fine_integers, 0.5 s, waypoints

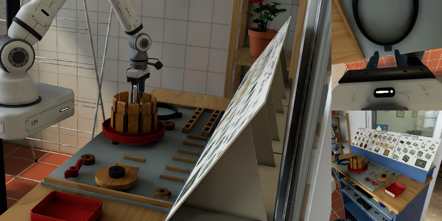R 316 396 61, 0 0 -100, 5 -100 0, 46. Base. Camera 1111 -1098 604, -39 86 -33, 90 43 6
31595,39596,6141,-31360,-816,-63,4574,0,0,0

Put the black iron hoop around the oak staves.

32138,39333,2455,-31353,-683,-71,4573,14,0,0
